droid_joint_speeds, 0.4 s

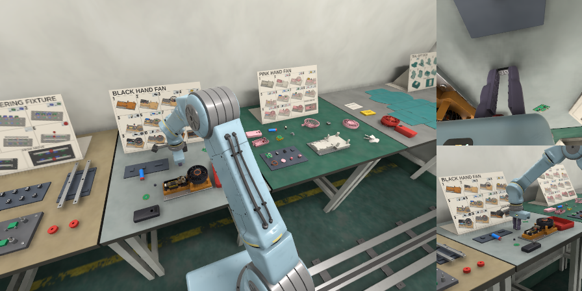R joints -13 39 5 93 -20 55 96, 592 156 15, 2 0 -100, 100 1 2, 15. Torso joints 388. Base. Camera 20 158 584, 71 -24 -66, -32 -95 0

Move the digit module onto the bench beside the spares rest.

[0.00, 0.00, 0.00, 0.00, 0.00, 0.00, 0.00, 0.58, 0.000, 0.000, 0.000, 0.000]
